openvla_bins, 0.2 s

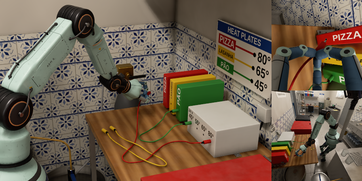R 47 23 1897, 59 26 76, 80 -30 -52, 1, tips 0 -10 133, 4 3 129, -9 6 133. Base. Camera 817, 0 -93 -37

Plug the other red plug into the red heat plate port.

129 127 136 121 153 138 0 128 129 127 128 128 128 129 128 128 128 128 128
